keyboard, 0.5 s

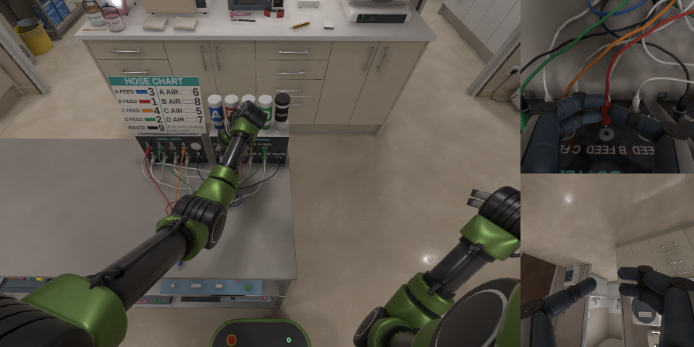R 582 557 306, 32 72 61, -91 6 41, 26, tips 0 -22 130, 12 21 130, -12 21 130. L -97 728 585, 1 100 7, -100 0 10, 4, tips 0 9 126, 12 -11 131, -12 -13 131. Base. Head 0 54. Camera 1665, 0 82 58, 100 0 0

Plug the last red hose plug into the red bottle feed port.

L> a1 r1 w14 k1 x4
